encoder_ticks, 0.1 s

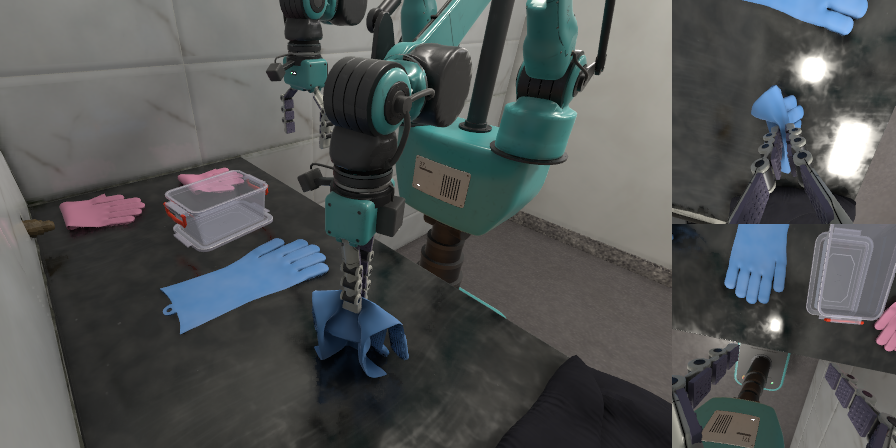R joints -9 17 129 0 90 9, 482 -103 205, 0 0 -100, 0 -100 0, 116. L joints 7 49 124 0 90 -76, 666 256 122, -1 0 -100, -93 -37 1, 6. Torso joints 203. Camera 921 508 450, -56 -65 -52, -76 64 2
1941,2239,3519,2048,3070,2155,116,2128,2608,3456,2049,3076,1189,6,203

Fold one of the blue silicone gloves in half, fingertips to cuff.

1941,2239,3519,2048,3071,2155,116,2138,2728,3448,2048,3072,1179,8,203
